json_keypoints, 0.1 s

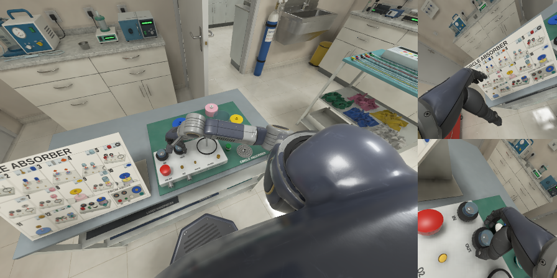R 477 -88 77, 0 0 -100, 91 41 0, 62, tips 15 2 124, 24 78 126, 7 79 125, -10 43 56, -22 42 51. L 319 370 310, 0 0 -100, -100 0 0, 96, tips 15 12 123, 21 -106 124, 4 -106 125, -13 -107 122, -28 -104 102. Base. Head -30 54. Camera 94 -37 629, 51 -30 -81, -50 -86 0
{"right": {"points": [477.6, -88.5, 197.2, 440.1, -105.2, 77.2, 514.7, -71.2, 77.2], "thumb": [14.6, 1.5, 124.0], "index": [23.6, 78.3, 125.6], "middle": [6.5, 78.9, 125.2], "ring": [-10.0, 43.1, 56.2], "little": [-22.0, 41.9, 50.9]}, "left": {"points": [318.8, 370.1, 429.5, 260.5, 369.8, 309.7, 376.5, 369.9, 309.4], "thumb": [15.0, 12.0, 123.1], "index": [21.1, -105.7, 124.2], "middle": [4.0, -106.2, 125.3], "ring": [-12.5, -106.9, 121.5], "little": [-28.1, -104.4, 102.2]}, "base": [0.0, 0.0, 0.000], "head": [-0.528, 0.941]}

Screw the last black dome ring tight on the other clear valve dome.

{"right": {"points": [486.0, -68.1, 198.8, 448.1, -85.1, 78.5, 525.0, -50.1, 79.0], "thumb": [15.1, 3.7, 124.0], "index": [23.6, 87.3, 125.5], "middle": [6.6, 87.4, 125.2], "ring": [-10.1, 42.2, 57.6], "little": [-21.3, 40.9, 51.9]}, "left": {"points": [319.2, 370.0, 429.5, 261.0, 369.7, 309.6, 377.0, 369.7, 309.4]}, "base": [0.0, 0.1, 0.000]}
